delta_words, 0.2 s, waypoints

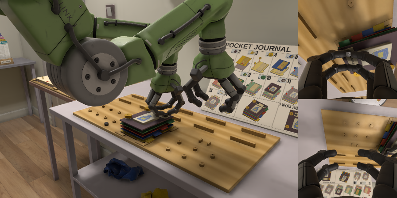R 162 231 597, 12 98 16, -79 0 62, 46, tips 19 -31 130, 18 31 130, -18 31 131, -18 -30 131. L 43 319 767, -5 99 16, -93 1 -38, 9, tips 18 14 129, 18 -11 129, -18 -6 129, -18 6 129. Base. Camera 1183, -1 33 94, 100 2 0

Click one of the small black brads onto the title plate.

R right 2 down 1 away 1 tipaway 0 close 1t500499500i500500500m500500500r500500500 L left 4 down 9 tipleft 1 close 9t500485494i500521488m500514491r500486490 B500500500
